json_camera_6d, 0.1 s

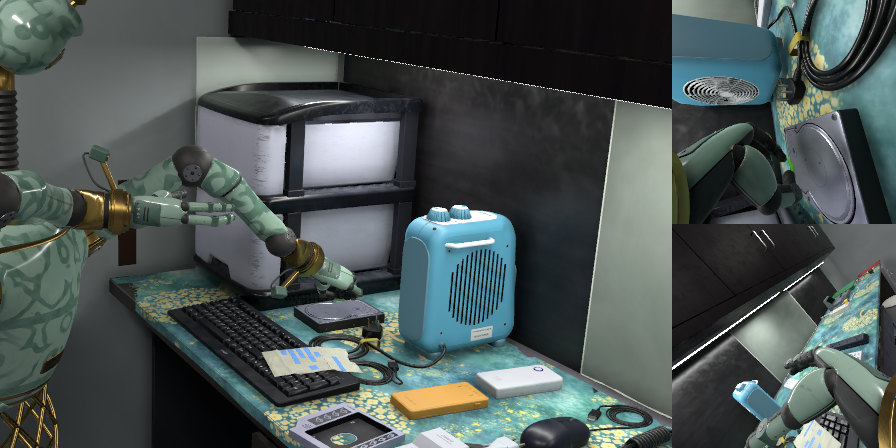R -196 -31 1381, 60 -14 79, 79 27 -56, 81, tips 13 -10 103, 18 89 104, 3 90 105. L 8 143 1786, 7 54 84, -99 -6 12, 7, tips 14 -25 90, 15 -52 92, 5 -37 57. Camera 630, 5 -97 -25
{"right": {"position": [-0.196, -0.031, 1.381], "rotation": [0.134, -0.954, -0.267, 0.788, 0.266, -0.556], "gripper": 0.081, "thumb": [0.013, -0.010, 0.103], "index": [0.018, 0.089, 0.104], "middle": [0.003, 0.090, 0.105]}, "left": {"position": [0.008, 0.143, 1.786], "rotation": [-0.114, 0.838, -0.534, -0.991, -0.058, 0.120], "gripper": 0.007, "thumb": [0.014, -0.025, 0.090], "index": [0.015, -0.052, 0.092], "middle": [0.005, -0.037, 0.057]}}

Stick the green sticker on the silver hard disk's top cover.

{"right": {"position": [-0.196, -0.031, 1.381], "rotation": [0.134, -0.954, -0.268, 0.788, 0.266, -0.555], "gripper": 0.081, "thumb": [0.013, -0.010, 0.103], "index": [0.018, 0.089, 0.104], "middle": [0.003, 0.090, 0.105]}, "left": {"position": [0.007, 0.153, 1.788], "rotation": [-0.115, 0.838, -0.534, -0.991, -0.059, 0.120], "gripper": 0.005, "thumb": [0.014, -0.026, 0.089], "index": [0.015, -0.050, 0.091], "middle": [0.005, -0.037, 0.056]}}
